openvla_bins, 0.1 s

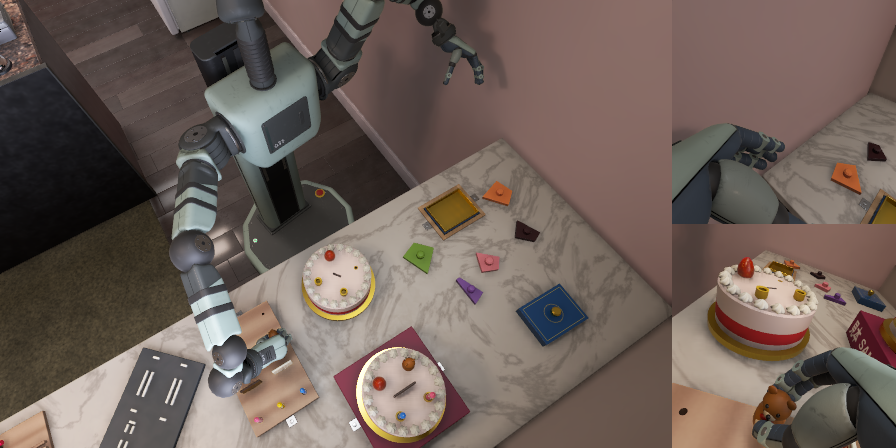R -157 282 1058, -9 -3 100, 96 -26 8, 19, tips 13 23 104, 20 54 105, 5 55 105, -8 34 53. L 347 -390 1143, 4 97 25, -99 8 -15, 81, tips 13 10 103, 18 -89 104, 3 -89 105, -11 -90 102. Base. Camera 1133, -5 -44 -90

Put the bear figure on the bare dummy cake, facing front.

129 124 123 129 134 140 13 128 128 128 128 128 128 128 128 128 128 128 127 128 128 128 128 128 128 255 128 128 128 128 128 128 128 128 128 128 128 128 128 128 128
